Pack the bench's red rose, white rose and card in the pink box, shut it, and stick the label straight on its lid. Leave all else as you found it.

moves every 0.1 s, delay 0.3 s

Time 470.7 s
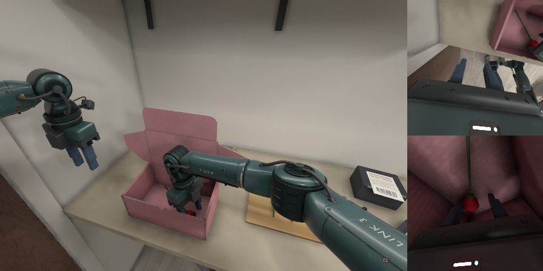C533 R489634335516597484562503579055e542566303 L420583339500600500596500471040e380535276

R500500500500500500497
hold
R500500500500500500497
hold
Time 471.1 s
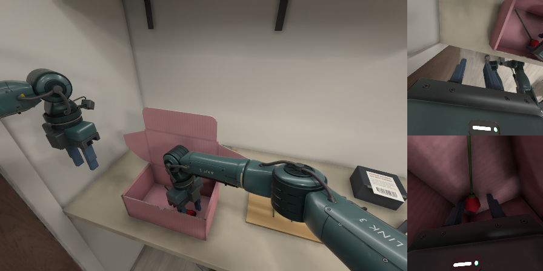C533 R489634335516597484562503579049e542566303 L420583339500600500596500471040e380535276

R500500500500500500497
hold
R500500500500500500497
hold
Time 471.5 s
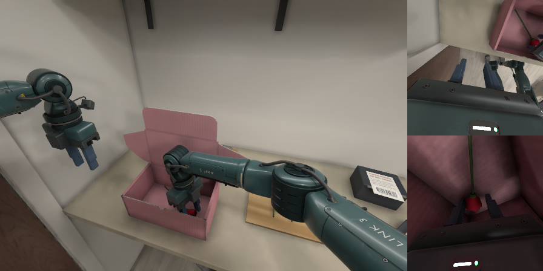C533 R489634335516597484562503579043e542566303 L420583339500600500596500471040e380535276

R500500500500500500497
hold
R500500500500500500497
hold
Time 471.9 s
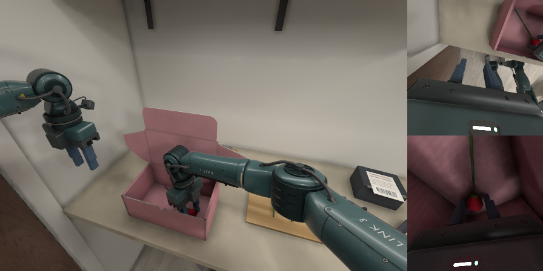C533 R489634335516597484562503579037e542566303 L420583339500600500596500471040e380535276

hold
R501498501500499500500
R504492503502495499497
R507488507504492498496
R510491510506489497508
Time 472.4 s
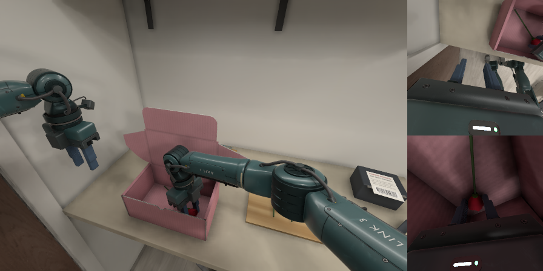C533 R489634335516597484562503579035e542566303 L420583339500600500596500471040e380535276

R511495512506488497500
R512498513507487496508
R512498513507486496500
R512498513507486496500
